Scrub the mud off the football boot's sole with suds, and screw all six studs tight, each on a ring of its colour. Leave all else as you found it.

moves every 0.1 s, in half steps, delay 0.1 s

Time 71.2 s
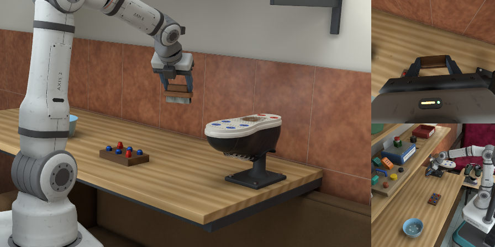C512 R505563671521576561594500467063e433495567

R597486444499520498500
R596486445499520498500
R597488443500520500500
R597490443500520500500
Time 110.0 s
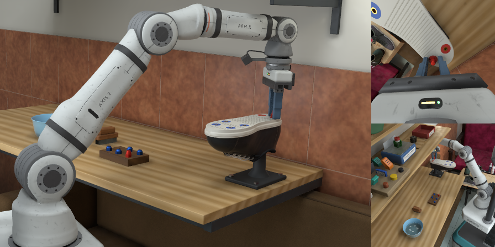C512 R565574633500600500464500593026e482518590

R500500500500386500500
R500500500500386500500
R500500500500386500500
R500500500500386500500
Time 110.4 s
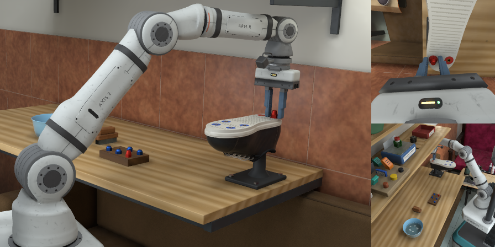C512 R565574633500600500407500536026e482518590

R500500500500386500500
R499500498500386500500
R497498499500384500500
R500498500500384500500
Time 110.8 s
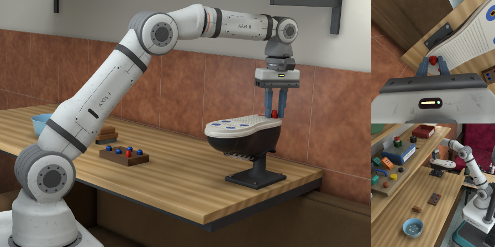C512 R565574632500600500411500455026e482518590

R500500500500386500500
R500500500501392502474
R500500500500422500500
R500500500500466500500
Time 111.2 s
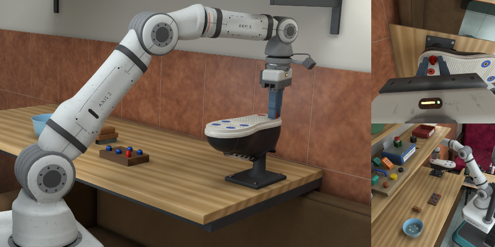C512 R565574633500600500464500407025e483518590

R498500501500528500500
R500498500500580500500
R500498500500604500500
R500498500500608500500
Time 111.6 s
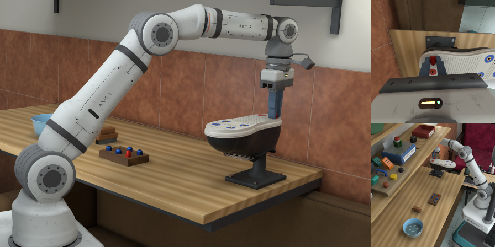C512 R565574633500600500428500431016e483518590

R500498500500608500500
R500498500500608500500
R500498500500608500500
R500498500500608500500
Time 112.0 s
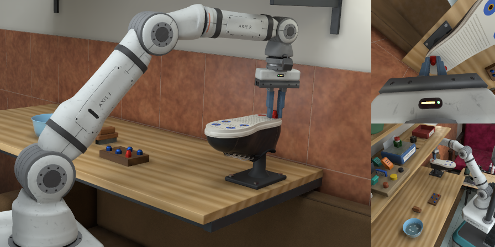C512 R565574633500600500400500502016e482518590

R500498500498610501500
R500498500498610501500
R500498500500608500500
R500498500500608500500
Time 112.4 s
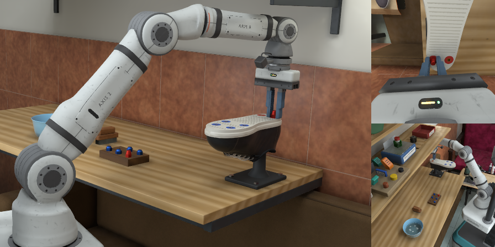C512 R565574633500600500431500573016e482518590

R500498500500608500500
R500498500500608500500
R500498500500610500500
R500498500500610500500
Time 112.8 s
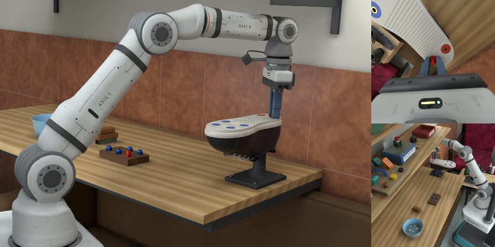C512 R565574633500600500503500600016e482518590

R500500500500608500500
R500500500500606500500
R500500500500590500500
R499500498500574500500
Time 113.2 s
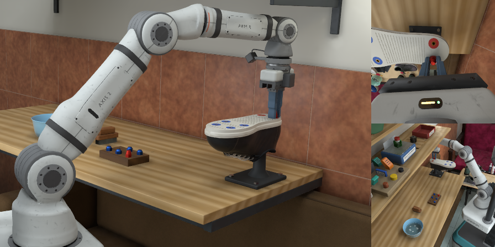C512 R565574633500600500570500572016e482518590

R499500498500564500500
R499500498500556500500
R499500498500536500500
hold
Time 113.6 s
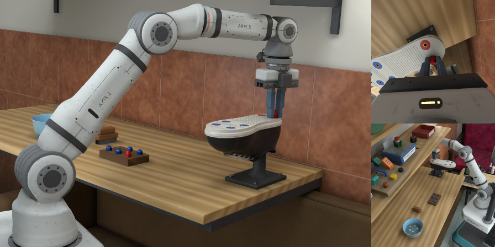C512 R565574633500600500591500542017e482518590

hold
hold
R500500500500502500512
R500496500499498498500
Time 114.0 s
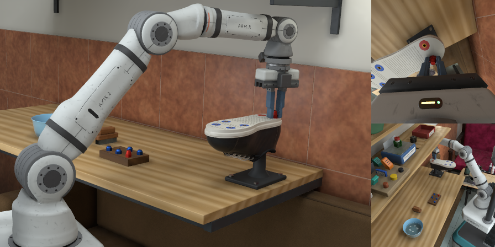C512 R565574633500600500591500541017e482518590

R499476503504490492500
R494454506510484484500
R470460516513480477500
R446480527514480472500
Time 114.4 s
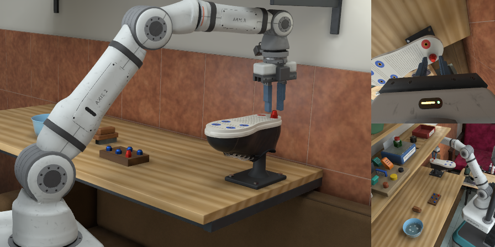C512 R563568634510599506586488550029e475512587

R431492533515480470500
R429496534515480470500
R429500534516480472500
R429500534518480473500
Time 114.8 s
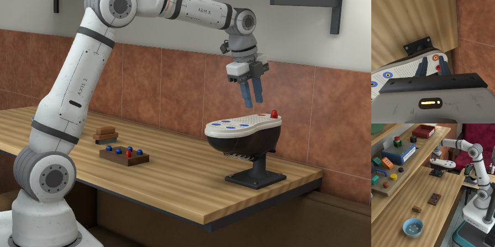C512 R548567642530593519573465559029e454501579

R429504534518478473500
R429508534516478473500
R429514534511474477500
R429516532506472479500
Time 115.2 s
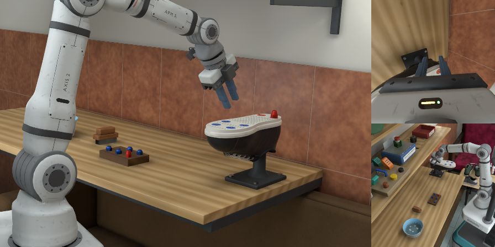C512 R533569649543583535553445565029e439496571

R428522530501468483500
R428526530496466487500
R427528528492466490500
R427528528491466492500
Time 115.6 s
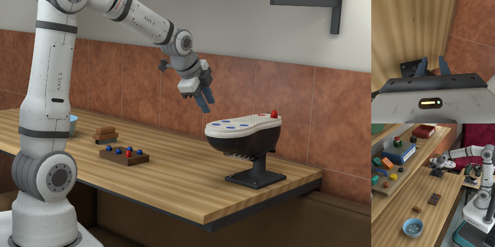C512 R518574656542580543530442576029e433495567

R427528528489466493500
R427530528489466493500
R425530529488466496500
R425530527487468498500
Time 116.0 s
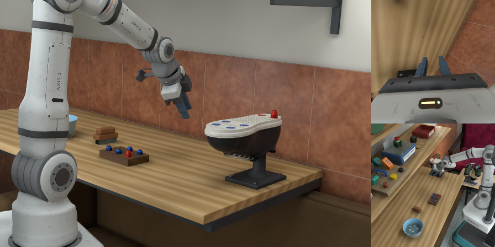C512 R502580662535581546507448585029e431495566

R424532525482470504500
R423532523476474510500
R423532523473476513500
R423532523471478514500
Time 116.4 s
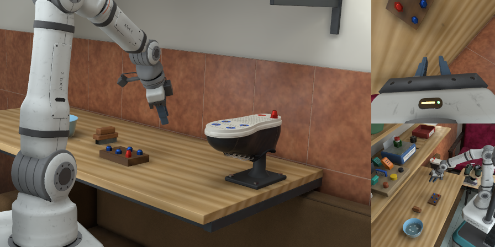C512 R486587668522590538492463592029e432496571

R425530521469480515500
R426532518469480515500
R430540517468480513500
R437548514470480512500
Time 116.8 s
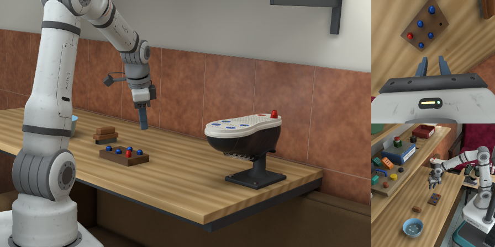C512 R471594672508598519481483597029e435498582

R456554508470480510500
R475554502470478510500
R489540499481476506500
R496524499492476503500
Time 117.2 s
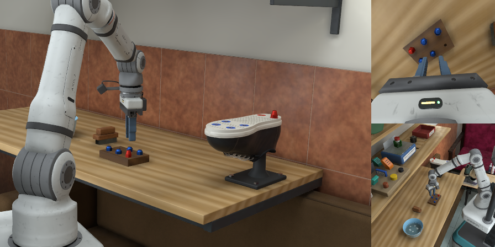C512 R464605673500600500466500594029e438502595

R499508496500482500500
R500504500
R500500500500498500500
R500500500
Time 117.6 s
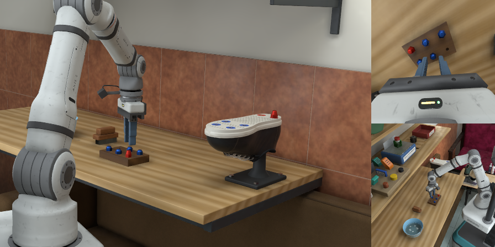C512 R464606673500600500458500591029e438503596

hold
hold
R500516500
R500530500
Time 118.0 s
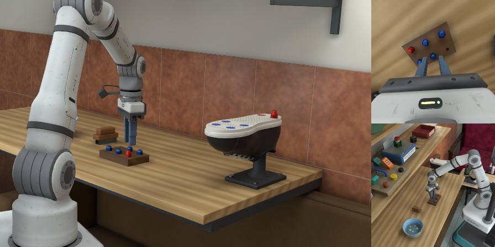C512 R464608673500600500458500591029e438503597

R502530499
R501516497
R499508498
hold
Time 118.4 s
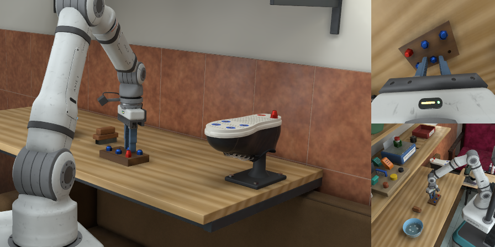C512 R464612673500600500458500591029e439504598

hold
R500500500500500500471
hold
hold
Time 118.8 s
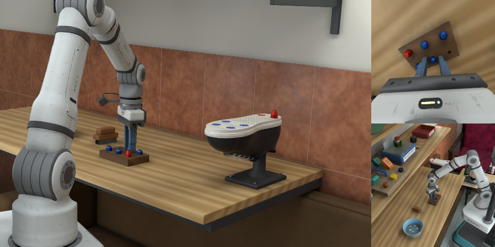C512 R464612673500600500458500591026e439504599

hold
hold
hold
hold
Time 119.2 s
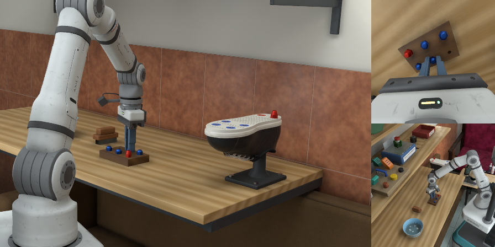C512 R464612673500600500458500591016e439504599

hold
R501474502509492497500
R503448503521484493500
R506430500528480489500
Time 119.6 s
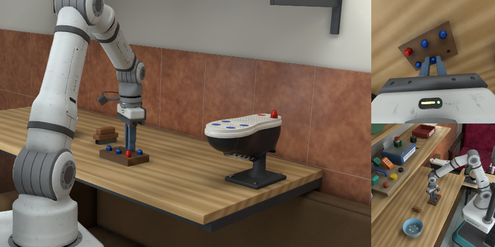C512 R464607673503600507453495588016e437501593

R516430497529482486500
R529438486528482484500
R542448475528482482500
R551458468527482479500
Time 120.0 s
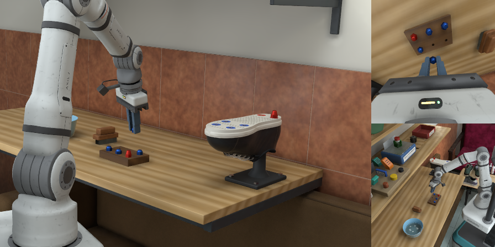C512 R470594671511595528440484578016e433497577

R555464463525484475500
R556466460522484472500
R556466460518482471500
R556468460509480470500
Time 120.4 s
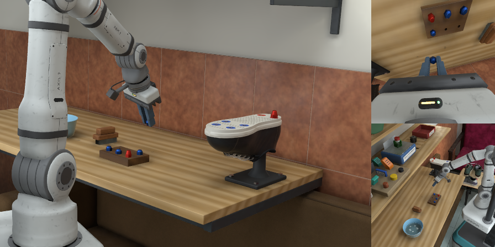C512 R482587662524586545427485567016e428495562

R555470456503478470500
R554470455494476470500
R554468455487476473500
R554470455483476474500
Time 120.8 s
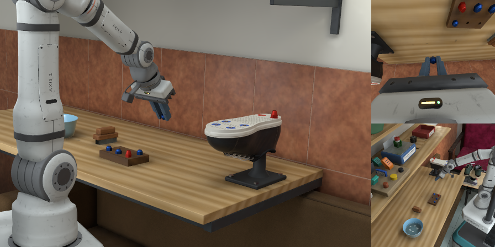C512 R493580653534581548415504553016e423495556

R554470455481476475500
R554470455481476475500
R554472455479476475500
R556472452478476478500
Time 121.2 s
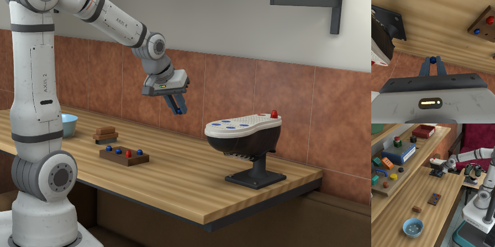C512 R504574643540581543410526535016e421495554

R556472452478476478500
R556476452475476481500
R553480451472476486500
R553486449469478496500
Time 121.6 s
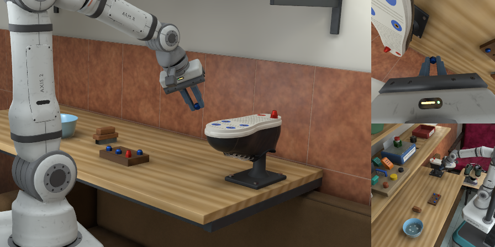C512 R516569632543583536410542513016e421495555

R552490447468480504500
R552494447468482511500
R552496447468484517500
R551498445471484520500
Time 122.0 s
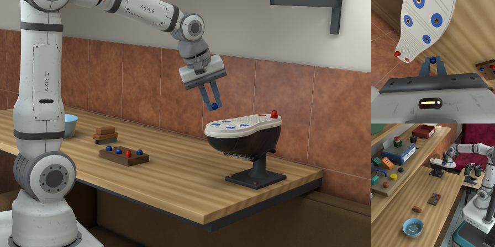C512 R526567621532592521407535491016e429495561

R552500447473484521500
R550502448476484523500
R548504448477482525500
R543510452480482528500
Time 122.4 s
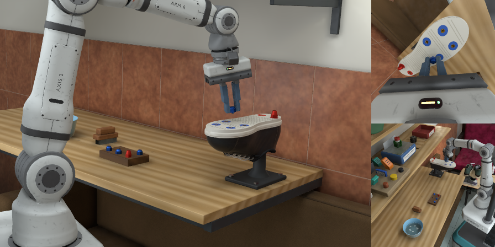C512 R537567609514599507405515474016e445497568

R535514461484480527500
R520516477491478518500
R506514492496478508500
R499508498498484501500
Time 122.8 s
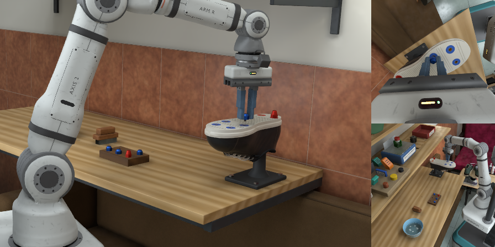C512 R541571604500600500409500459016e456500571

R500506500
R500502500500498500500
hold
hold
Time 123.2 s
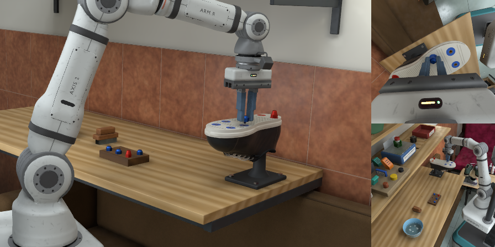C512 R541571604500600500410500456016e456500571

hold
R498504501
R498508501
R498510501
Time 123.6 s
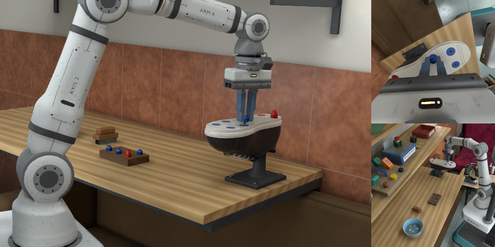C512 R541572604500600500410499456016e456500571

R500512500502506499500
R500508500500544500500
R500502500500584500500
R500502500500604500500
